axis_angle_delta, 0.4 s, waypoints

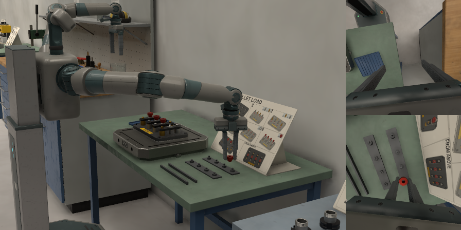R 572 -695 67, 0 0 -100, 92 -40 0, 29. L 540 467 394, 0 0 -100, 0 100 0, 128. Base. Camera -513 -2217 703, 46 86 -24, 88 -47 0

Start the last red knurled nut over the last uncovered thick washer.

right position: -3.3 11.1 6.1; rotation: 0.00 0.01 1.00 27.9; gripper: 0.0
left position: 0.0 0.0 0.0; rotation: -1.00 -0.09 -0.01 0.1
base: 0.0 0.0 0.0
